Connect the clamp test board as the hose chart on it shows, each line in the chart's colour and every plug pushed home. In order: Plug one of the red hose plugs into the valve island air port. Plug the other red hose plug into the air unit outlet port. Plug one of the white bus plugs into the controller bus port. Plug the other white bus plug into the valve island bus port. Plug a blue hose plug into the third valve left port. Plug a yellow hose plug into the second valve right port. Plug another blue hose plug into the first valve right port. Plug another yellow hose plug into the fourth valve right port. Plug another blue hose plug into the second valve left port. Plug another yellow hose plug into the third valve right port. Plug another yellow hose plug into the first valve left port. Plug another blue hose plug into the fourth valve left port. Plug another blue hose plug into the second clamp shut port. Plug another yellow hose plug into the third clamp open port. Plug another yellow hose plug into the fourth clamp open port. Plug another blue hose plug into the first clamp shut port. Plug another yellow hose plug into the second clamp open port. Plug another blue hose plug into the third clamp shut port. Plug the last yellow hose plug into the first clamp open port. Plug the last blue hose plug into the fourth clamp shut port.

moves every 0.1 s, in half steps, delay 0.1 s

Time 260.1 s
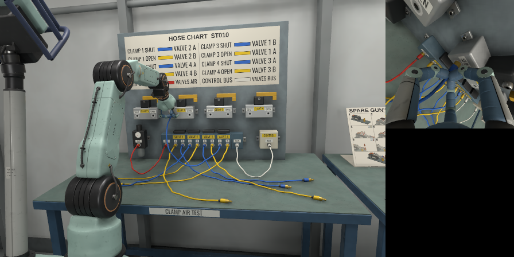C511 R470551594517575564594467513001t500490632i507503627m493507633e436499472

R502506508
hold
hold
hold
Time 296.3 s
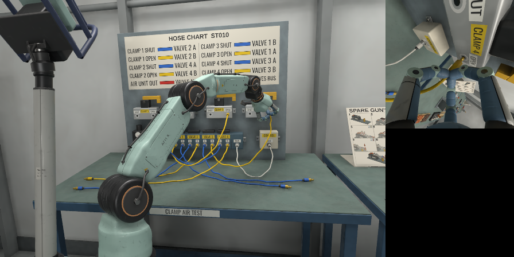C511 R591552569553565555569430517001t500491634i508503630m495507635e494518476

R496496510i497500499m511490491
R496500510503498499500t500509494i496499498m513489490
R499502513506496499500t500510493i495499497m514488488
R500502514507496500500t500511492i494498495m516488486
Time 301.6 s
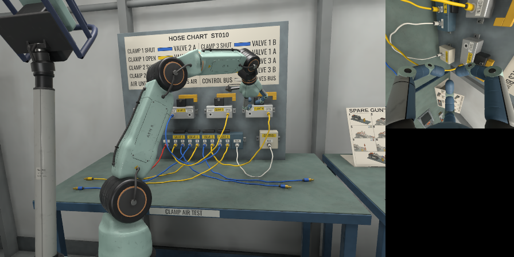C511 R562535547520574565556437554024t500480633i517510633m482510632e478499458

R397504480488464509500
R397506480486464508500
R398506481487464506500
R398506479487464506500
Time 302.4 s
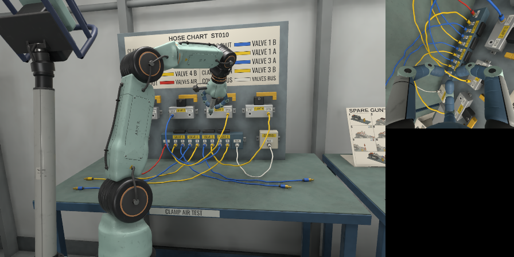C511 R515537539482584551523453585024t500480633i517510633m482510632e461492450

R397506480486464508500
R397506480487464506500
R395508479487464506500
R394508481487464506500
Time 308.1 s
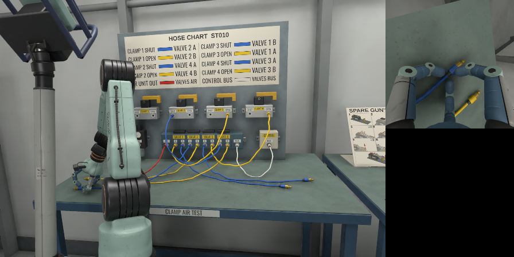C511 R376614519450587501457475587021t500483632i518510632m484509632e439498467

R500514500t500504500m504498500
R500516500t500504500m504498500
R500516500t500504500m504498500
Rt500504500i500501501m504497500
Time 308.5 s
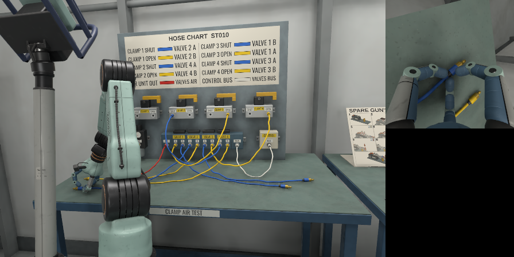C511 R376614519450586501457474587015t500488632i518510632m489507632e439498467

R499516502t500499500m504497500
Rm504497500
R497512501t500499500i500500501m500499500
R497504501t500504499i496498499m504497497
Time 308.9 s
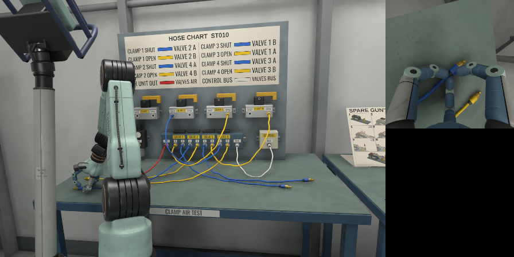C511 R377615519450587501457475587013t500488632i519510631m491505633e439498467

R498492499
R500476500t500504498
R504460500i497499499m505497496
R509450501t500504498
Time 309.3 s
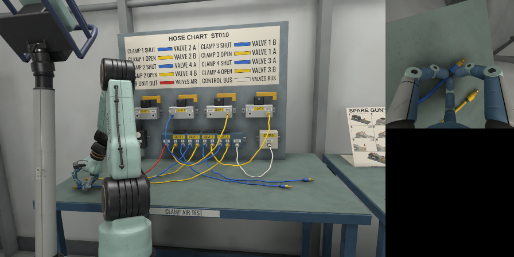C511 R377611519450587500457475587010t500489632i516509631m491506633e440498465

R511450502
R506468501
Ri499499500m505496497
R500500500
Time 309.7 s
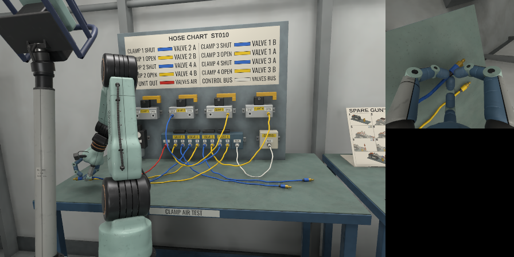C511 R378603519450587501457475587009t500490632i515509630m492506633e443495460

hold
R500496500
R502482504497506498500t500504498
R505464510496516495500
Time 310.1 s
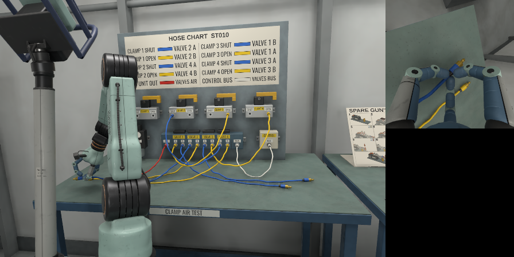C511 R378602519451587500457475587008t500490633i514508630m492506633e443495459

R507444519495524492500i499500500m506495496
R510428522492530490500
R511424524493534489500i499499500
R510426522495534490500
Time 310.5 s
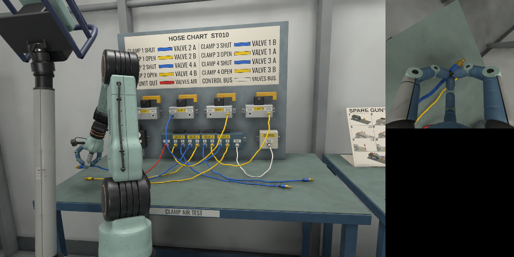C511 R381589523457590505474482595008t500490633i514508630m492506633e445493454

R508428521498534492500
R510430522498536492500
R512432522498536492500i499500500
R513436525500536493500
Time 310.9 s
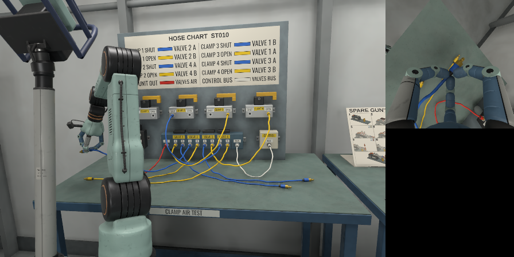C511 R383573529466593514499485599008t500490633i514508630m492506634e447491449

R515440526501536494500
R518442528503536495500t500504497
R523450531506534494500
R527454536506536494500
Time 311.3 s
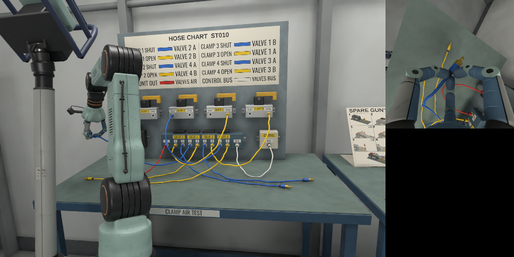C511 R388560535475594524525483595008t500490633i513508630m492506634e448490447

R529460537507536497500
R532466539508536498500
R534472540508536498500
R534476540510534499500
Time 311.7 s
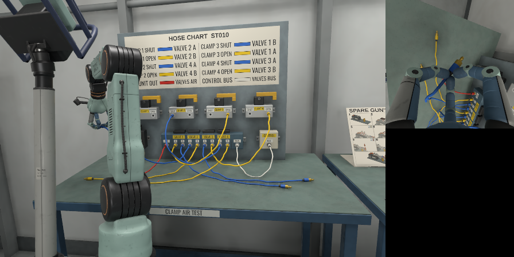C511 R395551543485593534550477584007t500490633i513508630m492506634e448490447

R535480543512534500500
R535484543512536503500
R532488543512534503500
R531490545512534503500
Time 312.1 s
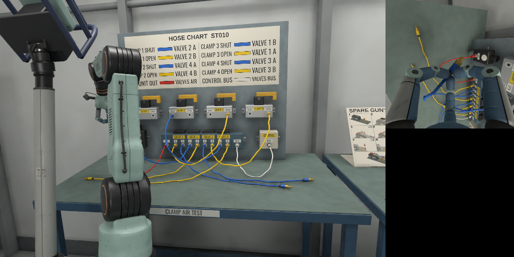C511 R403547553494590544570472565007t500490633i513508630m492506634e448491448

R526494545514534504500
R524498548517532503500
R521502549517532503500
R519506549516532505500
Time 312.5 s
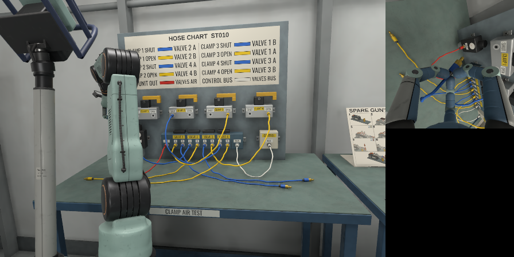C511 R410546563504584554585468543007t500490633i513508630m492506634e446492451

R517510553515530507500
R519512561515526507500
R519514571510516504500
R520518578506506501500
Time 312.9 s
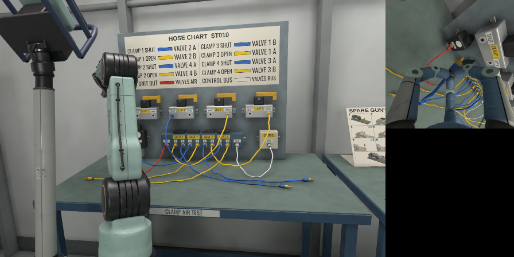C511 R414548576513579560593469521007t500490633i513508630m492506633e443494458

R515516566
R511512550
R507508538
R504508531
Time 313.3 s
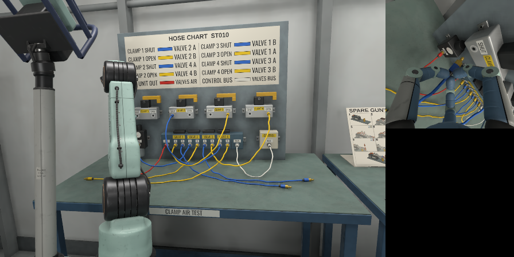C511 R418551589513578561593469519007t500490633i513508630m492506633e440499469

R504508524501500498500
R502504515
R500502507
R501500503
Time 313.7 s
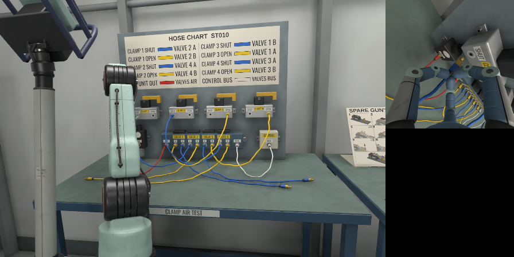C511 R419553594514578561593469519007t500490633i513508630m492506633e439502474

hold
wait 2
R499498502
R501498506500502500500
R505500508500504500500
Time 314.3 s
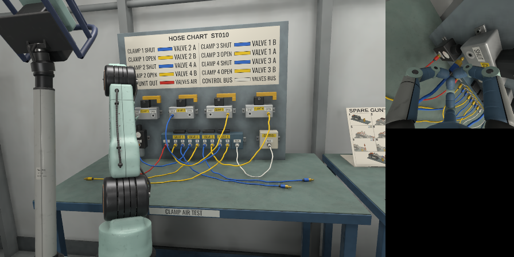C511 R419552595514577562593469518007t500490633i513508630m492506633e439502474

R506500509502506501500
R506498509
R505498510501504498500
R505500510501504498500
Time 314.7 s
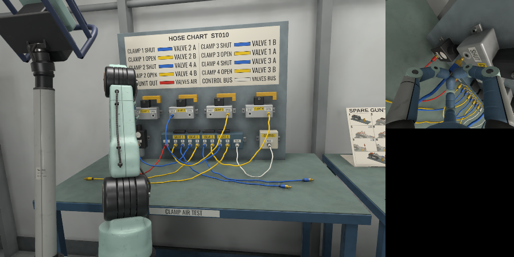C511 R420552597516577562594469515007t500490633i513508630m492506633e438503475

R504500509500504500500
R504498509
R501498510
R499498509
